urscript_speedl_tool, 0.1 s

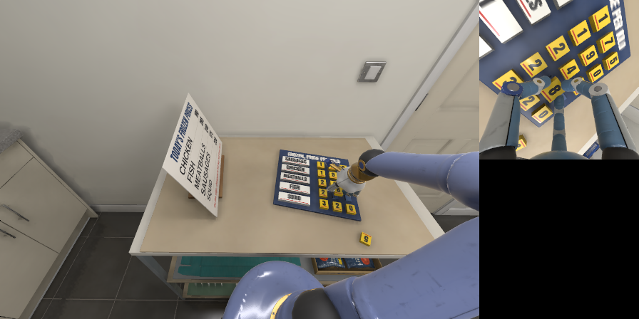R 381 613 454, 8 93 36, 95 -19 26, 24, tips 0 -24 146, 11 6 142, -20 12 146. Base. Camera 682, 0 71 70, 100 0 0

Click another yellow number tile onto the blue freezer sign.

speedl(in_tool([-0.005, -0.001, 0.014, -0.08, 0.02, 0.00]), a=5)
rq_move(239)
set_thumb([0.000, 0.000, 0.000])
set_index([0.000, 0.000, 0.000])
set_middle([0.000, 0.000, 0.000])
set_base([0.000, 0.000, 0.00])
